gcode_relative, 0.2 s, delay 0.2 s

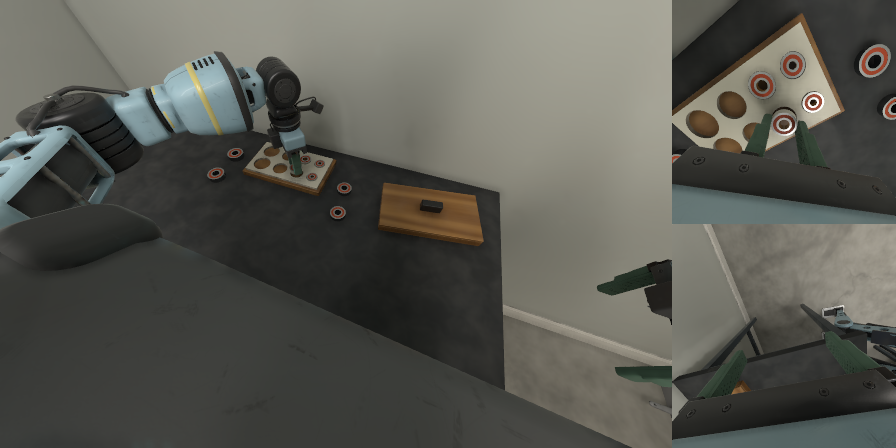R 395 -329 909, -2 0 -100, -100 0 2, 110. L 577 311 831, 0 -1 -100, -67 -74 0, 34. Base. Head 23 57. Camera 192 27 1257, 50 21 -84, 39 -92 0

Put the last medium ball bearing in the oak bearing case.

T2 G91 G1 X0.2 Y0.1 Z-3.5 A0.0 B0.0 C0.0 S29.3
